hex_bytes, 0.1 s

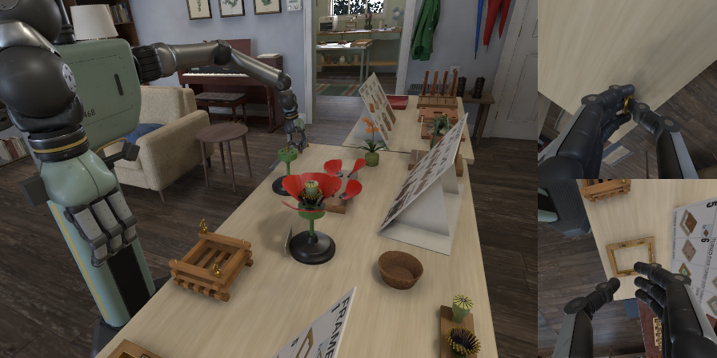R -268 285 360, 0 100 0, 86 0 -52, 20, tips 0 -20 145, 23 18 147, 0 18 146, -23 18 147. L 104 574 1360, 20 98 2, -97 21 -11, 0, tips 0 6 144, 23 1 145, 0 -6 148, -23 0 145. Base. Camera 607, -3 48 88, 100 7 0

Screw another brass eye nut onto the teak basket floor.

800800800800800800D708008008008008008008008008008008008008187E1787800800800FF4800800800800800800800800800800800800800800800
